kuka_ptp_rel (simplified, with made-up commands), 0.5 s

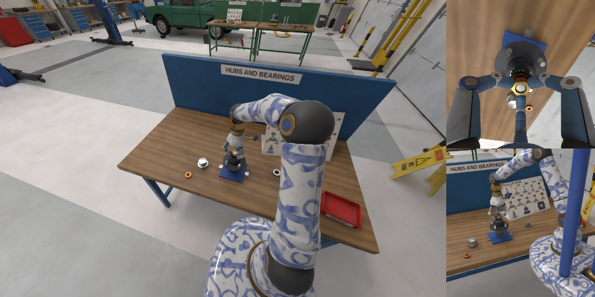R joints 2 31 23 97 -14 55 -126, 522 124 160, 0 0 -100, -88 47 0, 25, tips 0 -21 132, 18 10 133, -18 10 133. Torso joints 577. Base. Camera 18 156 759, 67 4 -75, 6 -100 0

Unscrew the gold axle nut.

PTP_REL {A1 -9.64, A2 -1.55, A3 -12.96, A4 0.25, A5 8.12, A6 -1.19, A7 53.91}
GRIP(38.1)
SET_thumb({thumb_x 0.0, thumb_y -5.8, thumb_z 0.3})
SET_index({index_x 6.4, index_y 3.7, index_z -0.3})
SET_middle({middle_x -4.7, middle_y 2.7, middle_z -0.5})
